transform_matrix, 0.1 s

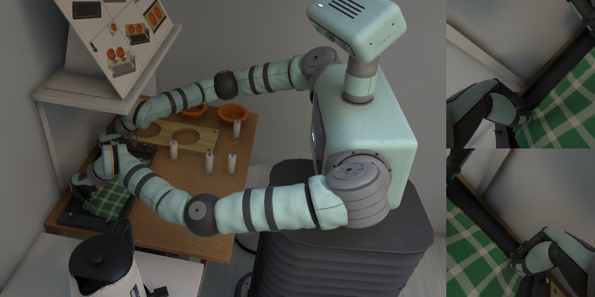R 671 -149 845, 5 -1 -100, 99 -9 5, 0, tips 13 32 105, 21 39 105, 4 40 105. L 689 25 845, 5 -1 -100, -99 11 -5, 0, tips 13 -30 105, 21 -41 105, 4 -42 106. Base. Camera 331 772 1692, 0 -77 -64, -100 -6 7
right matrix: 0.093 0.995 0.045 0.671 0.996 -0.093 -0.006 -0.149 -0.002 0.045 -0.999 0.845; gripper: 0.000; thumb: 0.013 0.032 0.105; index: 0.021 0.039 0.105; middle: 0.004 0.040 0.105
left matrix: -0.106 -0.993 0.045 0.689 -0.994 0.106 -0.008 0.025 0.003 -0.046 -0.999 0.845; gripper: 0.000; thumb: 0.013 -0.030 0.105; index: 0.021 -0.041 0.105; middle: 0.004 -0.042 0.106
base: 0.000 0.000 0.000

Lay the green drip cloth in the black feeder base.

right matrix: 0.093 0.994 0.056 0.671 0.996 -0.093 -0.001 -0.149 0.004 0.055 -0.998 0.845; gripper: 0.019; thumb: 0.013 0.021 0.104; index: 0.018 0.057 0.106; middle: 0.004 0.057 0.105
left matrix: -0.106 -0.993 0.056 0.690 -0.994 0.106 -0.003 0.025 -0.003 -0.056 -0.998 0.845; gripper: 0.020; thumb: 0.013 -0.021 0.104; index: 0.019 -0.057 0.105; middle: 0.003 -0.058 0.106
